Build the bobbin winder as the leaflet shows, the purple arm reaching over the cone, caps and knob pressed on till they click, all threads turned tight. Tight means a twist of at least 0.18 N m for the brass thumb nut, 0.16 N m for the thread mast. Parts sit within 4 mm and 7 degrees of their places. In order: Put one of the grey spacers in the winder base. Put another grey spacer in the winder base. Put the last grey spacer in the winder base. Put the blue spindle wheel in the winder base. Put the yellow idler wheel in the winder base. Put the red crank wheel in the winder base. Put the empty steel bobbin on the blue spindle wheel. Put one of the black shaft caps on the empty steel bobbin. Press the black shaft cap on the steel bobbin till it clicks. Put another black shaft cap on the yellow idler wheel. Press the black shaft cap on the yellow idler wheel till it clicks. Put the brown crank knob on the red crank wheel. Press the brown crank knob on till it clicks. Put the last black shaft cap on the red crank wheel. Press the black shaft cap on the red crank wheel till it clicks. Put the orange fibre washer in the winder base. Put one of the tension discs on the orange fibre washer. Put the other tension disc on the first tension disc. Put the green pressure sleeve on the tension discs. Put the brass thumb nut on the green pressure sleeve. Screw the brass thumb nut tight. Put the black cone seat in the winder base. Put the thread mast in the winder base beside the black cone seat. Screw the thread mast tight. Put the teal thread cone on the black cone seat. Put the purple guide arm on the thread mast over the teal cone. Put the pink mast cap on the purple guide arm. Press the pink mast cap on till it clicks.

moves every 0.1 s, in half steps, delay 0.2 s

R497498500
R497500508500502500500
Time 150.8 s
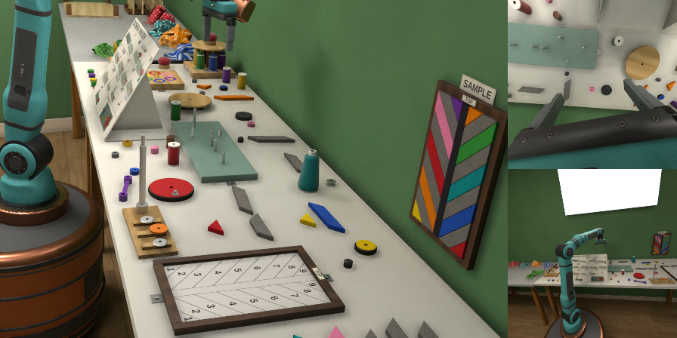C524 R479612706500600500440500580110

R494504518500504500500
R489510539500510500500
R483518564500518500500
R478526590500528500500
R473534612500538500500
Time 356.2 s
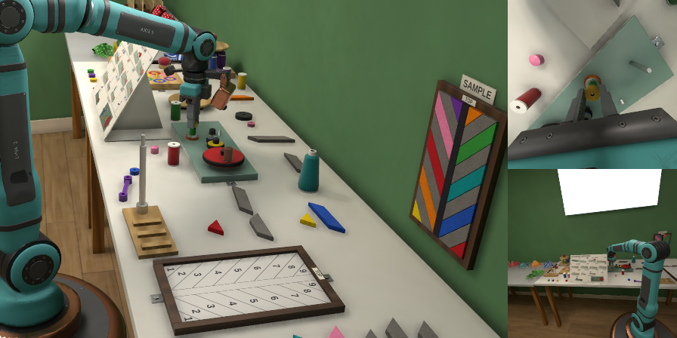C524 R467662670500600500535500594025

R498504501500648500500
R499504502500648500500
R499504502501646503500
R498504499501646503500
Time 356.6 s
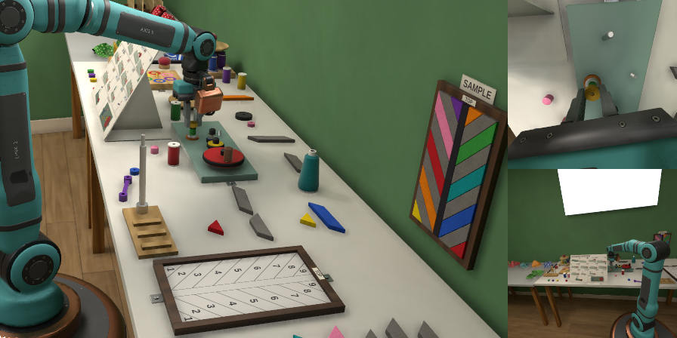C524 R467662670500600500592500539025

R498504500502636502500
R498504500500598502500
hold
hold
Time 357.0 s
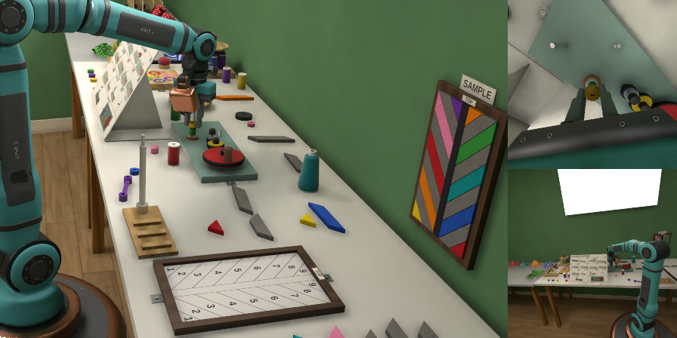C524 R467662670500600500593500462025

hold
hold
R498504501501502502511
hold
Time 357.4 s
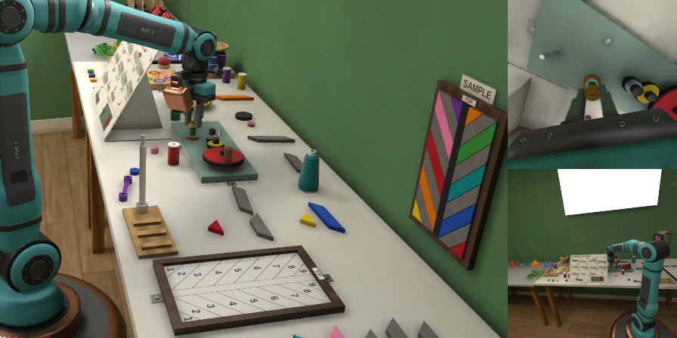C524 R467662670500600500586500449025

hold
R499498498500500500500
hold
R498496497500472500500
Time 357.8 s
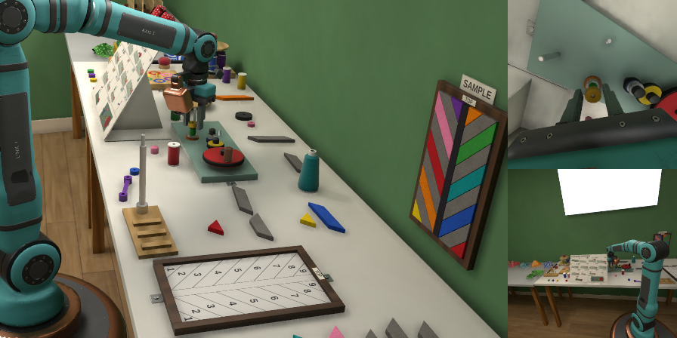C524 R467663670499600500586501449036

R498494497502428499500
R498494497502388499500
R499494498502366499500
R498496499500358500500
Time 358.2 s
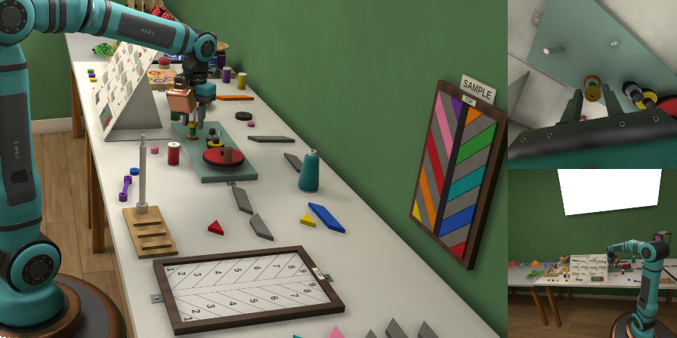C524 R467662670500600500595500468036

R498498500500356500500
R498498498500356498500
R499498497501356498500
R499498497501356498500
